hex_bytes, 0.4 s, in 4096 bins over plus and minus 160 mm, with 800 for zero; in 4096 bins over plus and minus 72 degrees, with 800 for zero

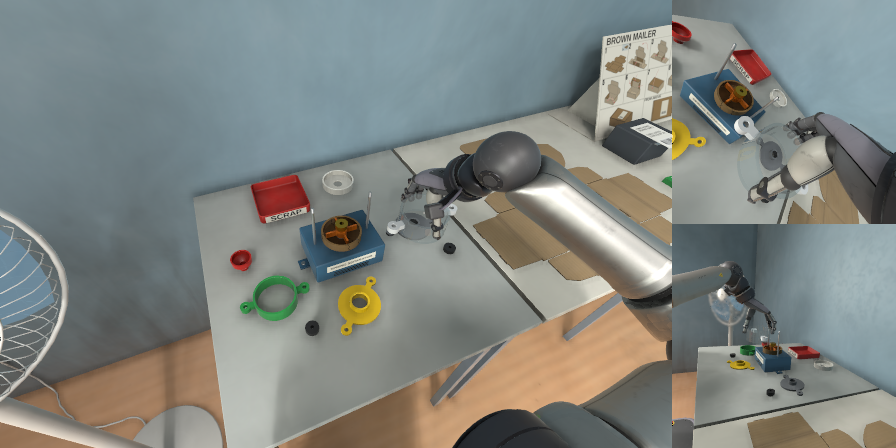R 149 401 388, -1 100 0, -37 0 93, 81, tips 13 -10 103, 18 87 105, 4 84 105, -10 82 102. Base. Head -22 48. Camera 581, 0 74 67, 100 0 0

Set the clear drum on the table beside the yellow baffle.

7D77E7C217F67FF80B285800800800800800800800800800800800800800800800800800
